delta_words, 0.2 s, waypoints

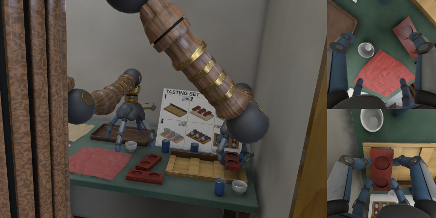R 322 543 1171, 0 100 0, -59 0 80, 79, tips 0 -49 179, 50 2 178, 2 49 178, -49 -1 178. L -118 535 1293, 0 100 0, 94 0 -34, 195, tips 0 110 179, 110 0 179, 0 -110 179, -110 0 179. Base. Camera 617, 2 28 96, 100 -6 0

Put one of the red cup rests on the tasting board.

R right 1 down 5 away 1 tipaway 0 close 15t500511497i485488495m489486495r512511496 L right 0 tipaway 0
